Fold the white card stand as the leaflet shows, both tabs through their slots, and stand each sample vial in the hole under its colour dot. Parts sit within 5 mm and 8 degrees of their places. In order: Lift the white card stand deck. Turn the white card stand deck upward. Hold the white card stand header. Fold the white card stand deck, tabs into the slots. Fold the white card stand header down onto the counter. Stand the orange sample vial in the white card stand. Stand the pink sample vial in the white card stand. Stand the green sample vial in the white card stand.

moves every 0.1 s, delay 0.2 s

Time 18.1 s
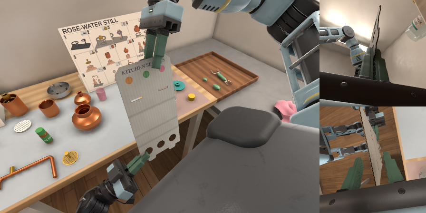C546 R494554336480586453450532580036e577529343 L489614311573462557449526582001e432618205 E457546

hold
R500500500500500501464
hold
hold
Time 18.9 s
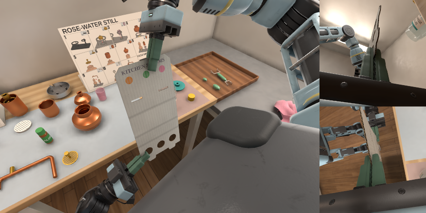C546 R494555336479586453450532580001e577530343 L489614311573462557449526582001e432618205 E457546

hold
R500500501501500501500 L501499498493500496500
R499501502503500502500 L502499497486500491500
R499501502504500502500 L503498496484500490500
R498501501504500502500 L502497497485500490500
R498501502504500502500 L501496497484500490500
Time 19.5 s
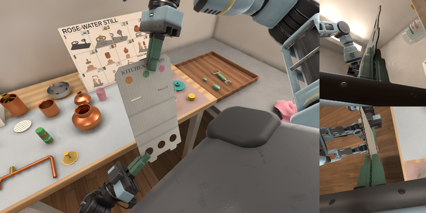C546 R493555336477587456449528582001e578530342 L490613310569465563453543577001e431619202 E457546

R499501502504500502500 L501495497484500490500
R499501502504500502500 L501494498484500490500
R499501502504500502500 L501494499484500490500
R499501502504500502500 L501493500484500489500
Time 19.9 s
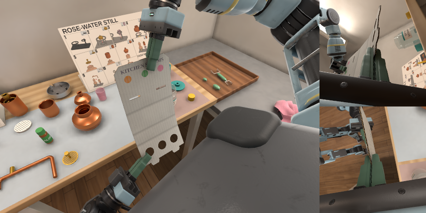C546 R493555337473588461449521583001e579530342 L491611308565471571461567563001e427618198 E457546

R499501502504500502500 L500492500484500489500
R499501501504499502500 L499491501484499490500
R499502501504499502500 L499490502485499490500
R499502502504500502500 L499490503485500490500
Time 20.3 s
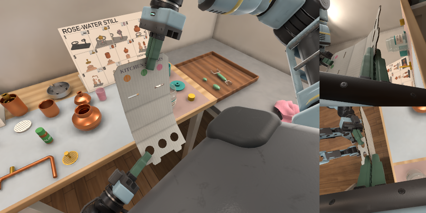C546 R492555338470589467448514584001e581530342 L491609308561480577473586543001e422616197 E457546

R499502502504500502500 L498489503485500489500
R499502501504500502500 L498489504485500489500
R499502501504500502500 L497488504485500490500
R499501502504500502500 L497488505485500490500
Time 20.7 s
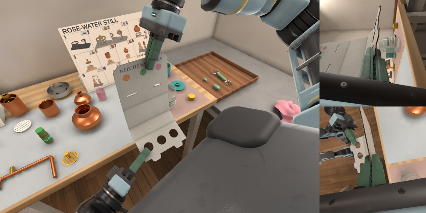C546 R492555339466590473448506585001e583530341 L490604309558490581487597521001e417612200 E457546

R499501502503499502500 L496488506484500490500
R498501502503499502500e503496498 L496488506484499490500
R498501502504500502500 L496488507485500489500
R499500501504500502500 L495488508485500489500
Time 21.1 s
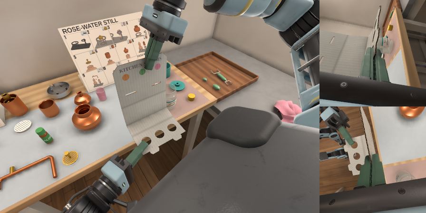C546 R491556340463590478447499585001e584530340 L489599311557502582501600497001e411607205 E457546

R499501501504500502500 L495488508485500490500e486480517
R499501502504500502500 L494488509485500490500
R499500502504500502500 L494489510484500490500
R499500502504500503500 L494492511484500490500
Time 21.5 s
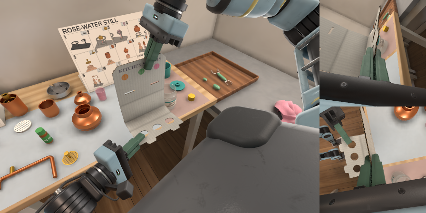C546 R490556341460590484448492585001e586530340 L487594315559512580516595473001e405598212 E457546

R499500502504500503500 L493495510484500490500
R498500502503499502500 L493496510484500489500
R498499502503499502500 L493497511484500489500
R499500502504500503500 L493496511484500489500e490470515
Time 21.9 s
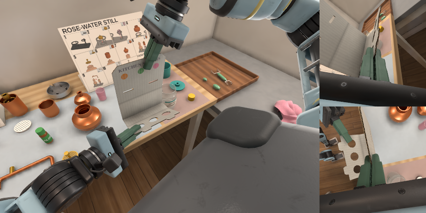C546 R490556342457589489448485584001e587530339 L484591320562523575532580449001e401588219 E457546

R499500502504500503500 L493496511484500490500
R499499502504500503500 L493496511484500490500
R498500502504500503500 L493497511483500489500
R498500502504499503500 L492497512483500489500
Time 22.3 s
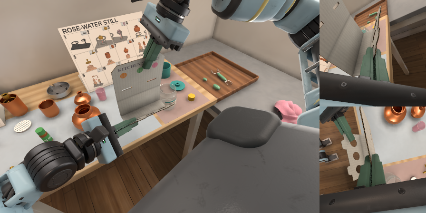C546 R489556343453588495449477583001e588531339 L481589325566531569542560432001e398575225 E457546

R499500502503499503500 L492498512484500490500
R499500502503500503500 L493498512484500490500
R499499502504500503500 L493497512484500489500
R499499501504500502500 L492498512484500489500
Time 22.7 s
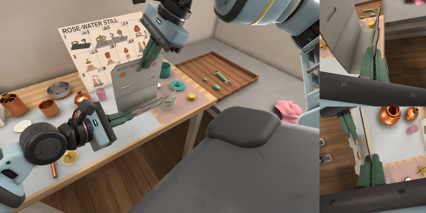C546 R489556344450587499450471582001e590532338 L477588330570537561549538421001e399570230 E457546

R499500501504500502500 L492498512484500489500
R498500502504500503500 L494497509484500489500
R499500502504500503500 L497495505484500490500
R499499502504500503500 L499492502485500490500
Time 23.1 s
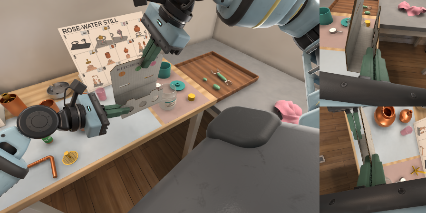C546 R488556344447585505451465580001e591532337 L474587335576539552552509415001e404571235 E457546

R499499502504500503500 L500491500484500489500
R498500503504500503500 L500490500484500489500
R498500502504500503500 L499490501484500489500
R499500502504500503500 L499489502484500489500e507491510
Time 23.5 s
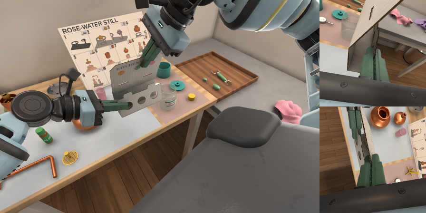C546 R488556345444582510452458577001e593533337 L474583335582539542552481417001e406569238 E457546

R499499502504500503500 L499490502486500490500
L499494502491500494500
L499498501
hold
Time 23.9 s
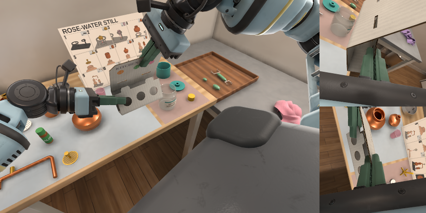C546 R487556346442580514453453575001e594534336 L474580336587536535548459423001e409567242 E457546

hold
L501496499494500495500
L501493499487500492500
L501492500485500490500
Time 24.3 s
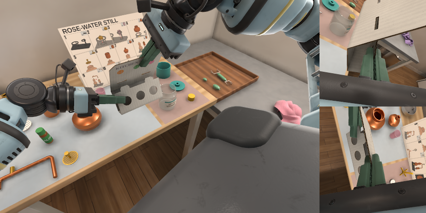C546 R487556346441580513453453575001e594534336 L474579336587535534547454425001e409566242 E457546

L501494499486500491500
L500497499491500494500
hold
hold
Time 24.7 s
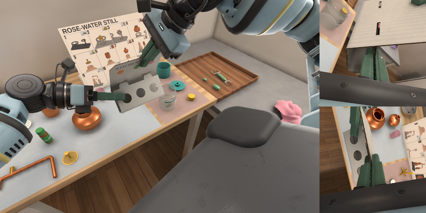C546 R487556346441580513453453575001e594534336 L474576336591530527541436435001e412566244 E457546

L500499500499500499500
L500498501497500498500
L499497501493500496500
L500495501490500494500
L500494500488500492500
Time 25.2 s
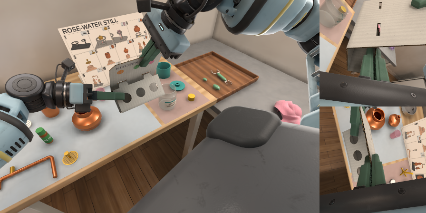C546 R487556346441580513453453575001e594534336 L474576336592529526539431439001e413565245 E457546

L501494500486500491500
L500494500486500491500
L500494500487500492500
L499495502491500495500
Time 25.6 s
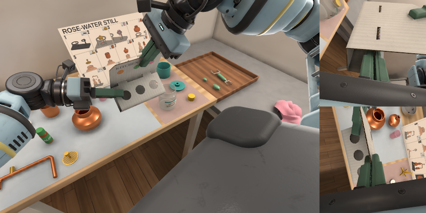C546 R487556346441580513453453575001e594534336 L474573336595523522531418452001e416565248 E457546

L499497503496500497500
hold
hold
hold
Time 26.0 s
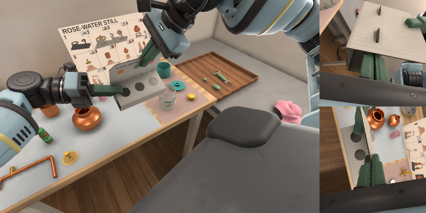C546 R487556346441580514454453575001e594534336 L473572337596519519525411461001e418564249 E457546

L499499500499500500518
hold
hold
hold
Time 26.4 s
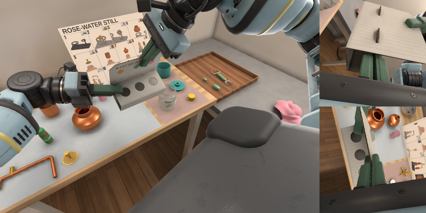C546 R487556346441580514454453575001e594534336 L473571337596519519525411462017e418564249 E457546

hold
hold
L484497497
R499501503 L468494494
R493506516495500497500 L460493492e485491492
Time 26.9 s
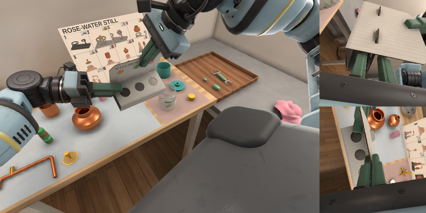C546 R487556346441580514454453575001e594534336 L473571337596519519525411462019e417564249 E457546

R488512530490499494500 L463493492504501500500
R488522533488499492500 L477497496522504504500
R491530528488500492500 L493499499540508509500
R494537519488500492500e479504508 L501500499549510511500
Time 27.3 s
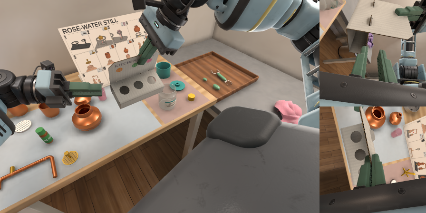C546 R484559355446584505451463579001e586533340 L457568334596518519525414456019e413561246 E457546

R497541512489500493500e483506507 L501499500551510510500e502503500
R498544507491500494500e486509505 L500500500552510510500
R499545504492500495500 L500500500552510511500
R500545501493500495500 L500501500551510511500
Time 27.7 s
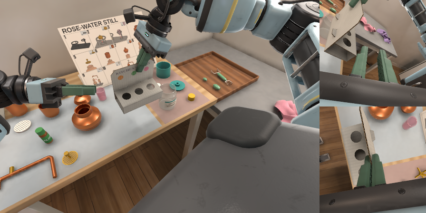C546 R482578363457589488447485584001e578536343 L456568334596518519523480405019e414562247 E457546

R501544499493500495500 L500501500551510511500
R501539498494500496500 L501500500551510510500
R501533499496500498500 L501500500551510510500
R501522499498500499500 L500500500551510511500
